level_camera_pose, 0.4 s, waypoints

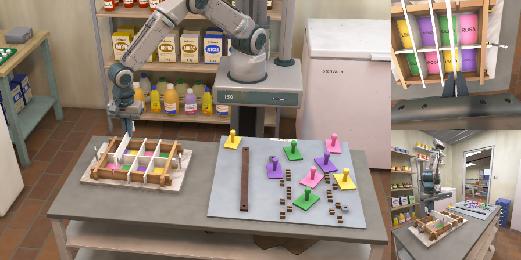R -262 895 1400, 0 100 0, -99 0 17, 4. Base. Camera 1009, -2 54 84, 100 3 0
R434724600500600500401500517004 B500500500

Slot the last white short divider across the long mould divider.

R431728600500600500402500519000
